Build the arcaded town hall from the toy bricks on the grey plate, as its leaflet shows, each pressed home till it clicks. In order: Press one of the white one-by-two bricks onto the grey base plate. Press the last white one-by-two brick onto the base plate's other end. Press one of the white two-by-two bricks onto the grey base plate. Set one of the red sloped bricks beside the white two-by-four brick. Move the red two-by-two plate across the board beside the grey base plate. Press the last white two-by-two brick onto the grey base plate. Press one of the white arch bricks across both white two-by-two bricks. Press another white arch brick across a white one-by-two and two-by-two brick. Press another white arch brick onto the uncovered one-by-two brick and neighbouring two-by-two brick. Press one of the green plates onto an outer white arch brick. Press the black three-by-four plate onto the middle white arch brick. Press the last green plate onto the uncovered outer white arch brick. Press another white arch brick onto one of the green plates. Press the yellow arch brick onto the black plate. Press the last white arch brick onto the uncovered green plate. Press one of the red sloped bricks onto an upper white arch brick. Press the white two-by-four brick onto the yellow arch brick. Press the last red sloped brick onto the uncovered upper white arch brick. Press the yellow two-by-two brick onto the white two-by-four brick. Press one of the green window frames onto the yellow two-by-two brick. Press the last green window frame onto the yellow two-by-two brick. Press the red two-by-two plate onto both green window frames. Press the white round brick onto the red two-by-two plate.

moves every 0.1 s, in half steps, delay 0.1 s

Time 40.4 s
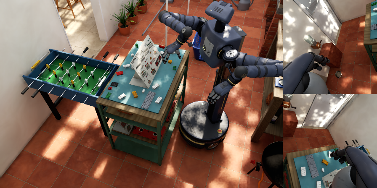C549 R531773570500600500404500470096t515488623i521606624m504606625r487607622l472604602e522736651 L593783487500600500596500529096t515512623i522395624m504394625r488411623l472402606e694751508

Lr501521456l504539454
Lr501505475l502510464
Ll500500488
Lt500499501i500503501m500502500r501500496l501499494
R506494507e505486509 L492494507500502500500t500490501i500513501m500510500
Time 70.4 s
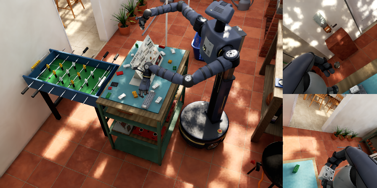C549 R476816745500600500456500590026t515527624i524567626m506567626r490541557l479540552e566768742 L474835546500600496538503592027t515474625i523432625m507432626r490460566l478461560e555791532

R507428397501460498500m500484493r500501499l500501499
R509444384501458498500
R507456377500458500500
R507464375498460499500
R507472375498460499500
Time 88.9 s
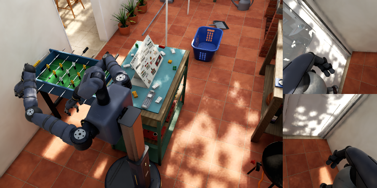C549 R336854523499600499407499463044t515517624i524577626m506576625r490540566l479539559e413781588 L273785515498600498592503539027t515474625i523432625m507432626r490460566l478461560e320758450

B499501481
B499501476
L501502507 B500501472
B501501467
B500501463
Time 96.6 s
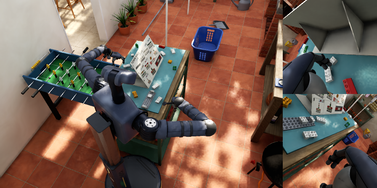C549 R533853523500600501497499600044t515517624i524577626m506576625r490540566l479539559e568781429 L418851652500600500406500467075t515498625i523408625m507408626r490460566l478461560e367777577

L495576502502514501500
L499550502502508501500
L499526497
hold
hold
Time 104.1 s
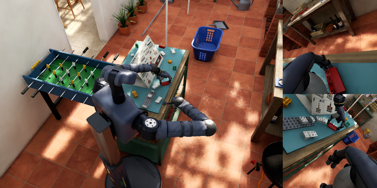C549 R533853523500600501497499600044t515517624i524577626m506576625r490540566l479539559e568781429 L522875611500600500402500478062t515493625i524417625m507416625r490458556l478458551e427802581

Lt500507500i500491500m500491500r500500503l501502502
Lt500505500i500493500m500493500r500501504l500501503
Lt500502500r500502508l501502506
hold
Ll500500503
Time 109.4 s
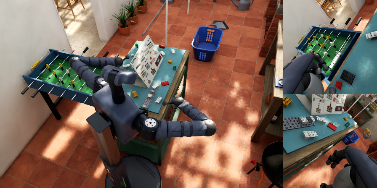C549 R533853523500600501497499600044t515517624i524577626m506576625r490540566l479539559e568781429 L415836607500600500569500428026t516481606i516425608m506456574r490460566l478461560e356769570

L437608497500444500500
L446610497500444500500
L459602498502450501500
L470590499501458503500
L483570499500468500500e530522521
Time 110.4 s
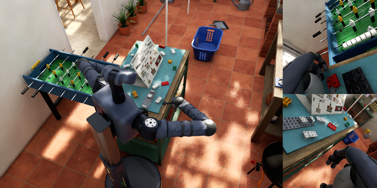C549 R533853523500600501497499600044t515517624i524577626m506576625r490540566l479539559e568781429 L396877606500600500599500488026t516481606i516425608m506456574r490460566l478461560e366779576

hold
L504506497500498500500
L507516494
L506522496
L503524499
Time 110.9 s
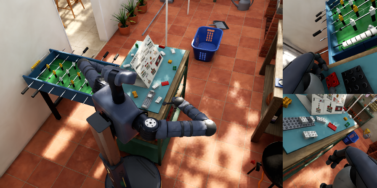C549 R533853523500600501497499600044t515517624i524577626m506576625r490540566l479539559e568781429 L397879606500600500599500489026t516481606i516425608m506456574r490460566l478461560e367780577

hold
hold
L500504500
hold
Lt500496500i500504500
hold
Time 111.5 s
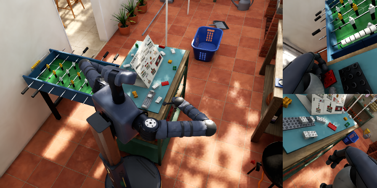C549 R533853523500600501497499600044t515517624i524577626m506576625r490540566l479539559e568781429 L397881606499600500599501489026t516481606i516425607m506456574r490460566l478461560e369782578

hold
L501504498i501504501
Li501504501
Lt501498501i501504501
Lt500503500i500505500
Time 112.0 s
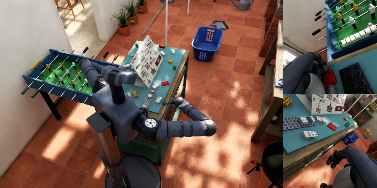C549 R533853523500600501497499600044t515517624i524577626m506576625r490540566l479539559e568781430 L397881605499600500599501489020t516478606i517429607m506456574r490460566l478461560e369782578

hold
Li500505500
hold
Li500504501
Li500504501
Li500504501
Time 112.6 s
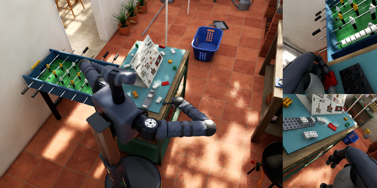C549 R533853523500600501497499600044t515517624i524577626m506576625r490540566l479539559e568781430 L397881605499600500599501489020t516480606i518435607m506456574r490460566l478461560e369781578

Li501505500
hold
Lt500499500i500501500
Lt500496500i500503499m500500498r500500498l501500498
Lt501493499i501505498m500500497r500500497
Lt501493499i501507497m500500497l501500497
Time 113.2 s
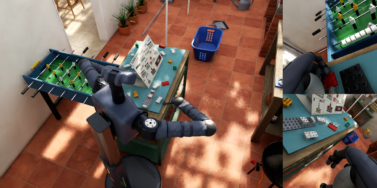C549 R533853523500600501497499600044t515517624i524577626m506576625r490540566l479539559e568781429 L397881605499600500599501489019t516480606i518437607m506456574r490460566l479461560e369781578

L499498502t501493498i502510496m500500497r500500497
L497492501i501510496m500500497r500500497l501500497
L497482501m500500497r500500497
L504474495500504500500t499495497m500500497r500500497l500500498
L525466472500518500500m500500497r500500497l500500498
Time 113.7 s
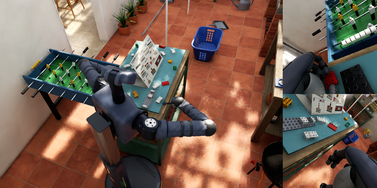C549 R533853523500600501497499600044t515517624i524577626m506576625r490540566l479539559e568781429 L397879606500600500599500489016t518477608i517435608m506456569r490460561l479461555e368780577

L547460447500534500500
L572464432500544500500m500500497r500499498l500499498
L590474428500548500500
L603482432500550500500e548526525
L610486442500552500500t498495496m500499498r499499499l500499499e568532530
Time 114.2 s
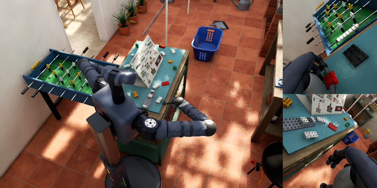C549 R533853523500600501497499600044t515517624i524577626m506576625r490540566l479539559e568781430 L412870591500600500591500458016t518477608i517435608m506456565r491459558l479460552e369781578

L616490451500552500500e577536530
L619492459498552499500e588538524
L622494467498552499500r500499499l500499499e592532522
L622498476500550500500e593526518
L622500485500550500500e594520512
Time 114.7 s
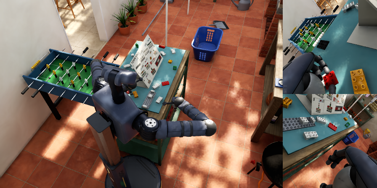C549 R533853523500600501497499600044t515517624i524577626m506576625r490540566l479539559e568781430 L444867579500600500559500420016t517476608i517435609m506455563r490458557l478459552e391790585

L626500491500552500500
L625502498500552500500
L624502506499552497500
L624504515499552497500e570492498
L624508519501550498500e571488496
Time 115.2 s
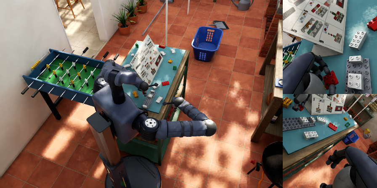C549 R533853523500600501497499600044t515517624i524577626m506576625r490540566l479539559e568781430 L479868577499600500514500401016t517476608i517435609m506455563r490458556l478458551e415794586

L622512527501550498500e563492493
L616516531498550499500e553496490
L598524531498544499500e543502489
L573534528499536497500e535508488
L539540516499520497500
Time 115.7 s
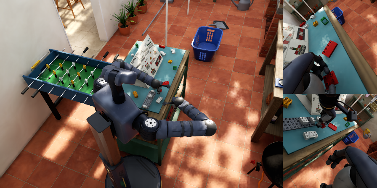C549 R533853523500600501497499600044t515517624i524577626m506576625r490540566l479539559e568781429 L511872583499600500468499405016t517476608i517435609m506455563r490458556l478458551e432792584

L510540507501506498500
L496526503
Lt497495496i502511495r500499500
hold
hold
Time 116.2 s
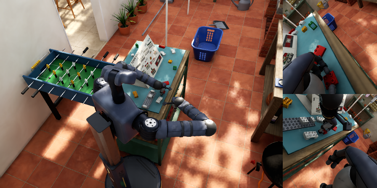C549 R533853523500600501497499600044t515517624i524577626m506576625r490540566l479539559e568781430 L516879585499600500460500409016t517476608i517435609m506455563r490458556l478458551e435795582

L500508500
L500514500
L500516500
L498514499
L498514499
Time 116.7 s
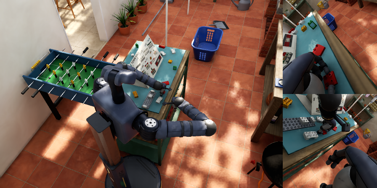C549 R533853523500600501497499600044t515517624i524577626m506576625r490540566l479539559e568781430 L516881585500600500460500408016t515476607i517434609m506455563r490457556l478458551e436796581

hold
hold
L501502503500500500500
hold
hold
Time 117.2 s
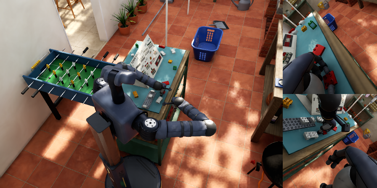C549 R533853523500600501497499600044t515517624i524577626m506576625r490540566l479539559e568781430 L516881585500600501460501408016t515476607i517434609m506455563r490457556l478458551e435797581

hold
L500500500
hold
hold
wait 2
R500488500 Lt500498499i501506498
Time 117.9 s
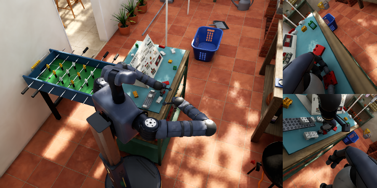C549 R533853523500600501497499600044t515517624i524577626m506576625r490540566l479539559e568781430 L516881586500600501460501408016t515476607i517434609m506455563r490457556l478458551e435797581

R500476500 Lt500501500i500501500
R500464500 L498506499t500502500i500499500
R500458500 L496512498t500503500i500497500
R500460500 L497512496497500501500t499504500i499495500
R500472500 L497508496t498507501i498489500m500501503r500501502l500501501
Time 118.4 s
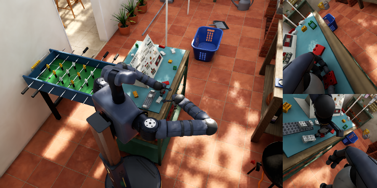C549 R533845523500600501497499600044t515517624i524577626m506576625r490540566l479539559e568777429 L516881586500600501460501408018t515477606i517433607m506455563r490457556l478458551e435797581

R502486501 L498494499t498508501i498489501m500501507r500502504l501502505
L497476501t499508501i498489501m500502507r500501503l500501503
L499448502t502502499i499496500m500500506r500501506l501502506
L500426500t503497499i500501499m500500505e488462516
L500404500i500503499r500501505e489448519
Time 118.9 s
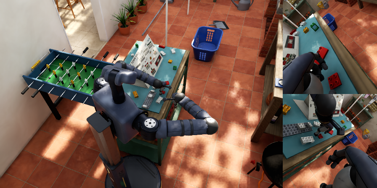C549 R533842523500600501497499600044t515517624i524577626m506576625r490540566l479539559e569774428 L516874585500600500460500408031t514485607i516421608m506457571r490459562l479460556e434794583

L501392498r500500502l500500502e487444518
L500388500i500502500m500500501r500500502e486444515
L500392500t500499500e485446513
L500404500e491450509
R498500499 L500418500
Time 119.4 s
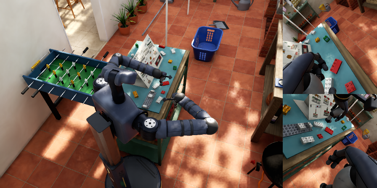C549 R533842523500600501497499600044t515517624i524577626m506576625r490540566l479539559e569774428 L516844585500600500460500408026t516482606i516425607m506457574r490459566l478461559e430780587

L500440500
L502458501
L502478501
hold
hold
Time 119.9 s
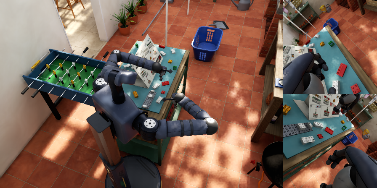C549 R533842523500600501497499600044t515517624i524577626m506576625r490540566l479539559e569775428 L516832585500600500460500408026t516482606i516425607m506457574r490459566l479461559e429773588

L500502500
R500508500 L498510499
R500522500e499518502 L498522499e500520500
R500538500e499534502 L500538500e500534500
R500544500e499540502 L502544501e500540500
R500540500e500538500 L502540501e500538500
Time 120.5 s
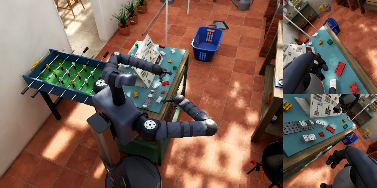C549 R533848523500600501497499600044t515517624i524577626m506576625r490540566l479539559e569779428 L516839585500600500460500408026t516482606i516425607m506457574r490459566l479461559e429777588

R500536500e500536500 L500536500e500536500
R500532500e500534500 L498532499e500534500
R500530500e500532500 L498530499e500532500
R500534500e500534500 L500532500e500534500
R500534500e500534500 L500534500e500534500
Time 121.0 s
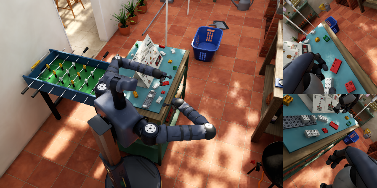C549 R533858523500600501497499600044t515517624i524577626m506576625r490540566l479539559e569788429 L516848585500600500460500408026t516482606i516425607m506457574r490459566l479461559e429787588

R500532500e500532500 L500532500e500534500
R500530500e500532500 L500530500e500532500
R498532499e500534500 L500532500e500532500
R498526499e501530498 L500526500e500530500
R500514500e501518498 L500512500e499520502
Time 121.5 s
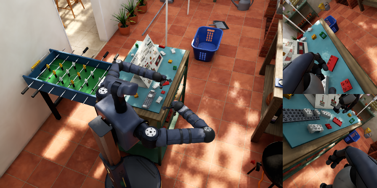C549 R533867523500600501497499600044t515517624i524577626m506576625r490540566l479539559e569798429 L516857585500600500460500408026t516482606i516425607m506457574r490459566l479461559e429796588

L500502500
hold
hold
hold
hold
Lt501501503i500497505m500500503
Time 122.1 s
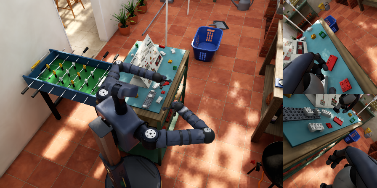C549 R533868523500600501497499600044t515517624i524577626m506576625r490540566l479539559e569800428 L516858585500600500460500408026t516482606i516425607m506457574r490459566l479461559e429799588

Lt502508512i501488514m499496520
Lt501518517i503478517m498475543
Lt498526513i504476511m500451545
Lt499522505i506483503m501442530
Lt499513500i505493500m502466510
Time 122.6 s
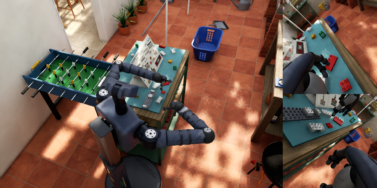C549 R533868523500600501497499600044t515517624i524577626m506576625r490540566l479539559e569800429 L516858585500600500460500408077t516503624i519398625m505424622r490459566l479461559e429799588

Lt499506499i504498500m501480501
hold
Lm500494499
L500498500t500496501i500503501m500502499
L500484500500502500500t500488501i500511500m500512499
